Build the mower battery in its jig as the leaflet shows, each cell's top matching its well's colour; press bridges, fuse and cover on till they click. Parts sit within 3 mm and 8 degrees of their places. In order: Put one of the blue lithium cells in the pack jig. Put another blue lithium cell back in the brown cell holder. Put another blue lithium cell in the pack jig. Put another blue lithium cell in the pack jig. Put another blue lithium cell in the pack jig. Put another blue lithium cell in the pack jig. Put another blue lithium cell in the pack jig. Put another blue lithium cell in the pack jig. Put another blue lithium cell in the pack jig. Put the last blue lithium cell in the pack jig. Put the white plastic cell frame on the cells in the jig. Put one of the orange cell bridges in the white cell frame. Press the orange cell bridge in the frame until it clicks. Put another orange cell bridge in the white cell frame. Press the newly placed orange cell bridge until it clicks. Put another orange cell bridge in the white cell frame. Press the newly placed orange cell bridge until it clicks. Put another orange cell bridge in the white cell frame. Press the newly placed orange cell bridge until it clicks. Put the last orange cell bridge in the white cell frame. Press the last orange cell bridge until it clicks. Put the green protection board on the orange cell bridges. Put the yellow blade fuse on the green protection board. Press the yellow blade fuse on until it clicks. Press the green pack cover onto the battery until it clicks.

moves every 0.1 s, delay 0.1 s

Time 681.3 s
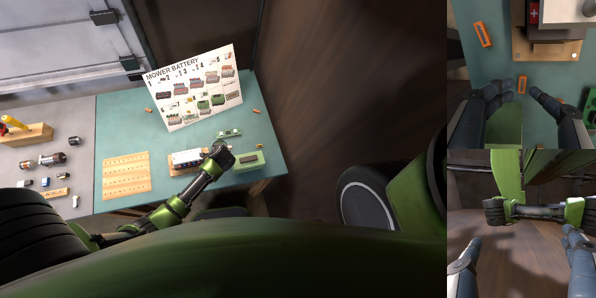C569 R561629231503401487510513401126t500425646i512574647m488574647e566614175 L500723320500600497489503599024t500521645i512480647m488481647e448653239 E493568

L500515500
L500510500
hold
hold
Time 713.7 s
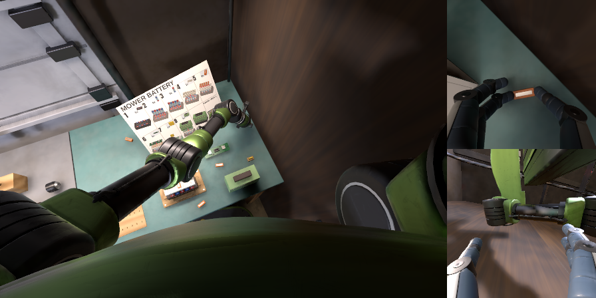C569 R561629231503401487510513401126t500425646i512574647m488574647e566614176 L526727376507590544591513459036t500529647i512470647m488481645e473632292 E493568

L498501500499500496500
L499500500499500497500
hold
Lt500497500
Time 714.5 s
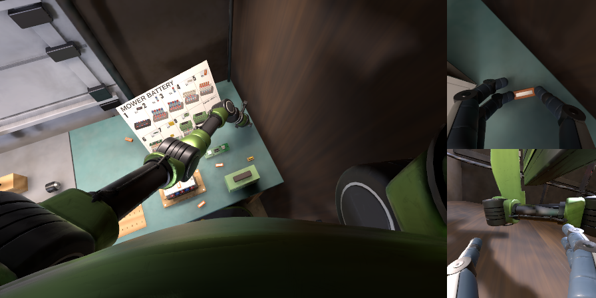C569 R561629231503401487510513401126t500425646i512574647m488574647e566614175 L526727376511590542591508459037t500530648i512470647m488482645e472632291 E493568

hold
Lt500488498m500506499
hold
Lm500507498
Lt500492498m500509497
hold
Lm500510497
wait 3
Lt500500501m500496500
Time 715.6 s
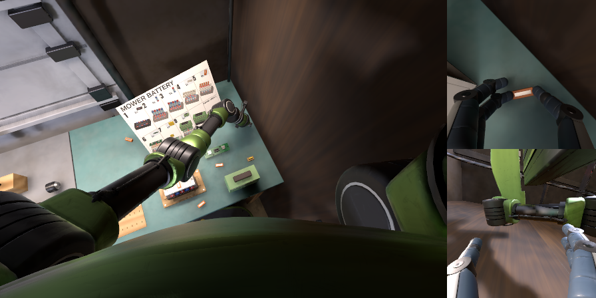C569 R561629231503401487510513401126t500425646i512574647m488574647e566614175 L526727376511590543591508459035t500527648i512470647m488480646e472632291 E493568

Lt500501500m500496499
Lt500499500
Lm500496499
Lt500499500m500497500
Lm500499501
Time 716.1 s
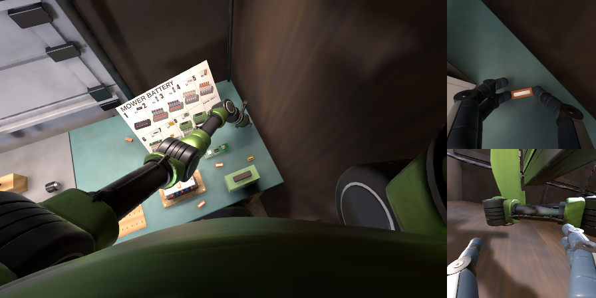C569 R561629231503401487510513401126t500425646i512574647m488574647e566614175 L526727376511590542591508459037t500527649i512470647m488476645e472632291 E493568

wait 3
Lt500495498m500503501
Lt500490498m500506499
Lt500489497m500507499
Lm500508498
Lm500509498
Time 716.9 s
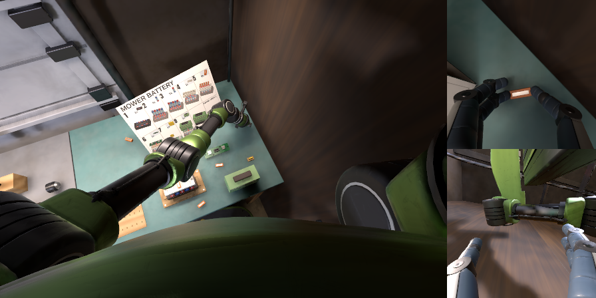C569 R561629231503401487510513401126t500425646i512574647m488574647e566614175 L526727375511590542591508459033t500523648i512470647m488475646e472632291 E493568

hold
hold
hold
Lt500494499
hold
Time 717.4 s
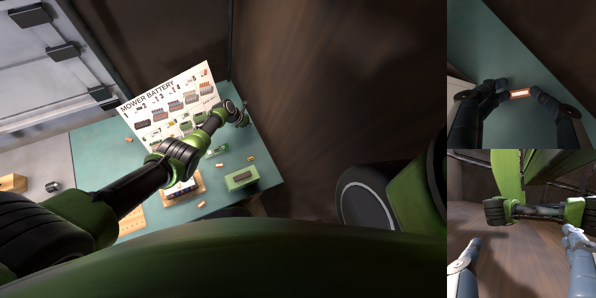C569 R561629231503401487510513401126t500425646i512574647m488574647e566614175 L526727375511590542591508459032t500522647i512470647m488475646e472632291 E493568

hold
L499492499
L499484499501501500500
L497482496503508501500
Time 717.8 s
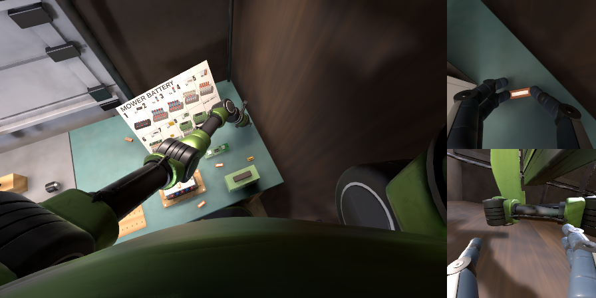C569 R561629231503401488510513401126t500425646i512574647m488574647e566614175 L526726376511590543591508459033t500522648i512470647m488475647e472632291 E493568

L495484493506516503500
L491488489509526506500
L488489486512534507500
L485490482513538508500
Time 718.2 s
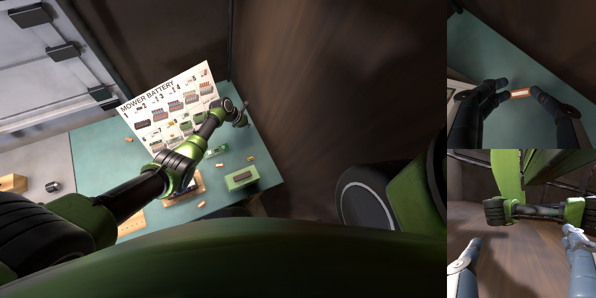C569 R561629231503401487510513401126t500425646i512574647m488574647e566614175 L524721373516587546580515442033t500522648i512470647m488475647e468637285 E493568

L483491478513540508500
L480491474513541508500
L478490472513541508500
L475490469513541508500
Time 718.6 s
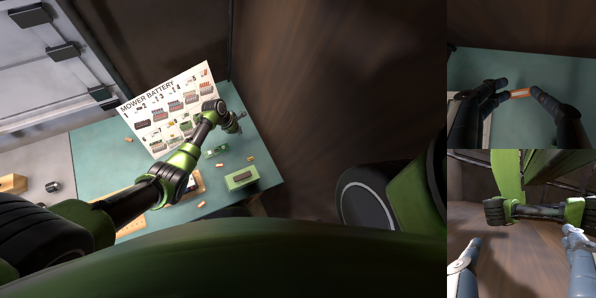C569 R561629231503401487510513401126t500425646i512574647m488574647e566614175 L519717366532582549544533416033t500522648i512470647m488475647e463642277 E493568

L474490467512541508500
L473490466511541508500
L473489466510541508500
L474489466510541508500
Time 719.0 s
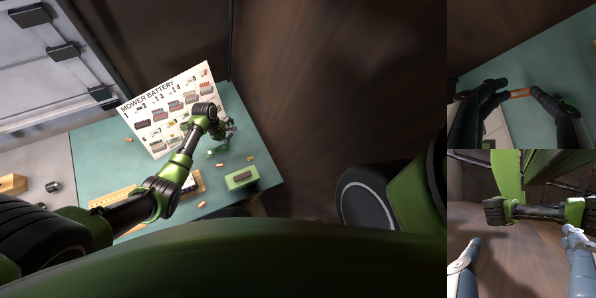C569 R561629231503401487510513401126t500425646i512574647m488574647e566614175 L510714355546578541497548412033t500522648i512470647m488475647e458647268 E493568

L474489466509541509500
L475489466508542509500
L476488467508542510500
L476489467507542510500
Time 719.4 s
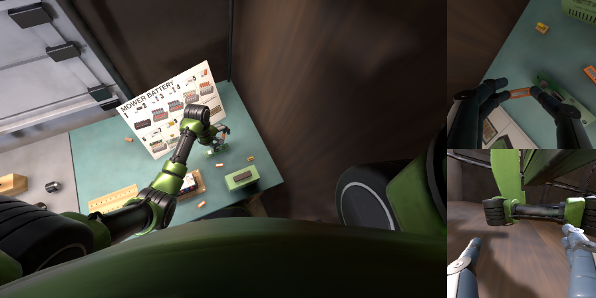C569 R561629231503401487510513401126t500425646i512574647m488574647e566614175 L502710343555580524453554430033t500522648i512470647m488475647e454650260 E493568

L476488467506542511500
L475489466505542512500
L476489467505542512500
L476489468504542512500
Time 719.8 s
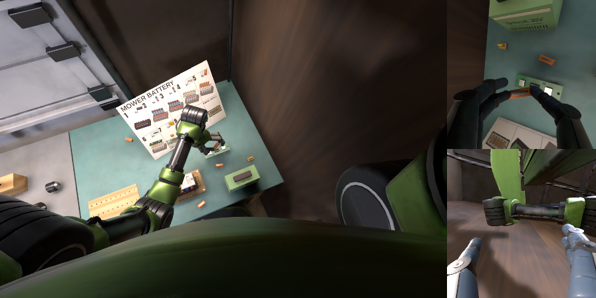C569 R561629231503401487510513401126t500425646i512574647m488574647e566614175 L494706331551586504420550466033t500522648i512470647m488475647e452651254 E493568

L477489468503542513500
L477488469502541513500
L477488468501541514500
L477488469501541514500
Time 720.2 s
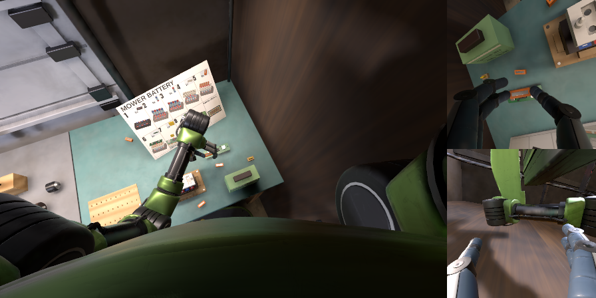C569 R561629231503401487510513401126t500425646i512574647m488574647e566614175 L485702320536592485408537511033t500522648i512470647m488475647e451652247 E493568

L477488469500542515500
L477488469500541515500
L477488469500541516500
L477490470500541516500
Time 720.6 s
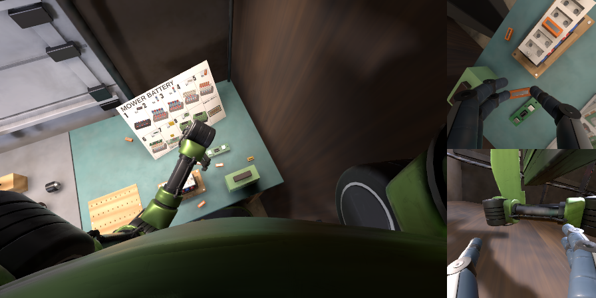C569 R561629231503401487510513401126t500425646i512574647m488574647e566614175 L477698309509596475419522555033t500522648i512470647m488475647e448653239 E493568

L478492472499541516500
L481496475498540516500
L484499479498540515500
L487502483497537514500
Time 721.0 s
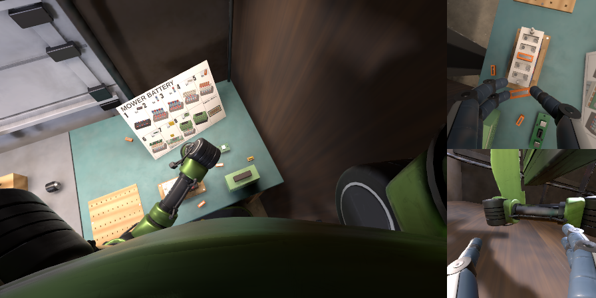C569 R561629231503401487510513401126t500425646i512574647m488574647e566614176 L469696299475594478456509589033t500522648i512470647m488475647e439652227 E493568

L490505487497533512500
L494511492498523509500
L497516496499513505500
L499513499
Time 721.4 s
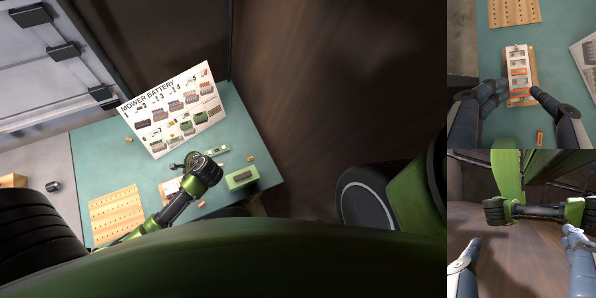C569 R561629231503401487510513401126t500425646i512574647m488574647e566614176 L466699296458590486484508598033t500522648i512470647m488475647e433650223 E493568

L500507500
hold
hold
hold
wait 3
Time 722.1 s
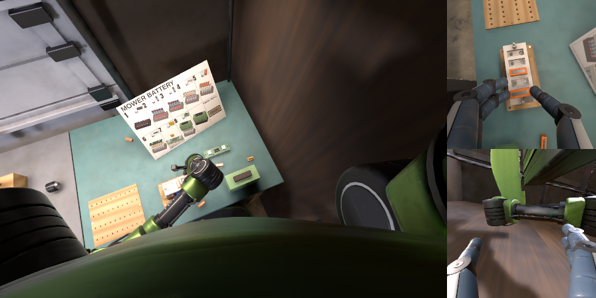C569 R561629231503401487510513401126t500425646i512574647m488574647e566614176 L466701296458590487485508599033t500522648i512470647m488475647e433650223 E493568

hold
L500501502
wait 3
L501502501499501500500
L502505502498502500500
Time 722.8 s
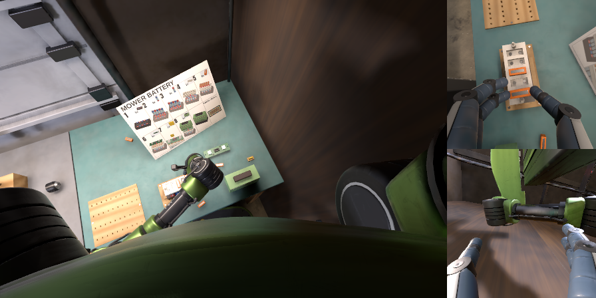C569 R561629231503401487510513401126t500425646i512574647m488574647e566614176 L466701296458590487485508599033t500522648i512470647m488475647e433650223 E493568

L502506503
L501507502
L500507501
L500507500
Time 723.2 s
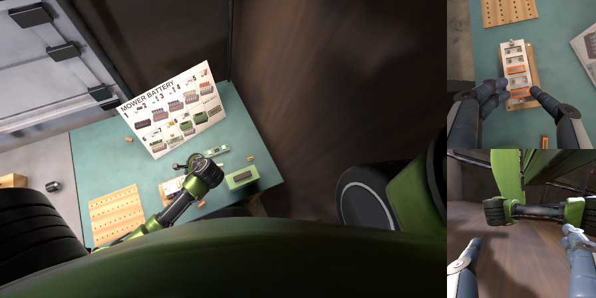C569 R561629231503401487510513401126t500425646i512574647m488574647e566614176 L466703297457589486487510599033t500522648i512470647m488475647e434651224 E493568

L499506500
L499506500
hold
hold
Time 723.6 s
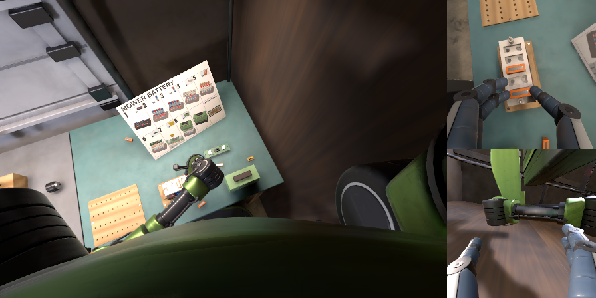C569 R561629231503401487510513401126t500425646i512574647m488574647e566614176 L466705297458589486487510599033t500522648i512470647m488475647e434651224 E493568

hold
hold
Lt500497499m500505499
L500499500t500501500m500501500
Lt500502500i500498500m500499500
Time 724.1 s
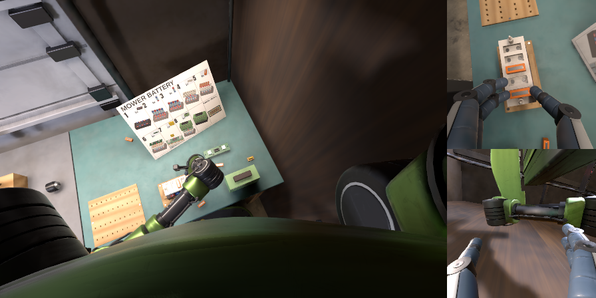C569 R561629231503401487510513401126t500425646i512574647m488574647e566614176 L466705297458589486487510599033t500522648i512470647m488475647e434651224 E493568

Lt500503500i500497500m500497500
Lt500503500i500495500m500496500
Lt500510499i500492500m500492500
Lt500509498i500496500m500495500
